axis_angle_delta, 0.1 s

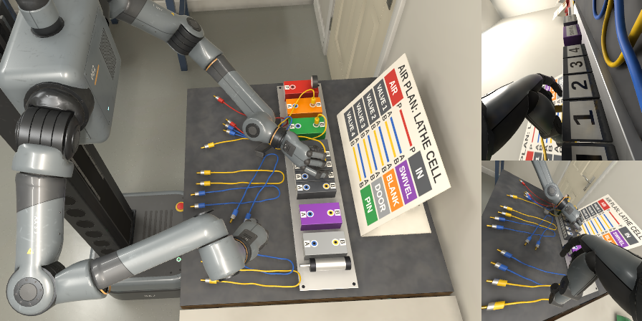R 434 -349 136, -1 0 -100, 57 82 0, 39, tips 17 9 116, 27 84 117, 6 44 75, -13 40 67. L 669 -72 63, 91 3 -41, -18 92 -35, 35, tips 12 -12 115, 27 -84 117, 6 -44 74, -13 -40 66. Base. Camera 452 -737 1137, -2 54 -84, 100 -4 -5

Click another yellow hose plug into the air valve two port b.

right position: 0.1 0.1 0.0; rotation: -0.58 0.82 0.02 0.1; gripper: 3.9; thumb: 0.0 0.0 0.0; index: 0.0 0.0 0.0; middle: 0.0 0.0 0.0; ring: 0.0 0.0 0.0
left position: 0.0 0.3 -0.6; rotation: -0.60 0.77 0.23 0.4; gripper: 5.1; thumb: 0.9 1.6 0.2; index: -0.1 0.0 0.0; middle: 0.0 0.0 0.1; ring: 0.0 0.0 0.0
base: 0.0 0.0 0.0
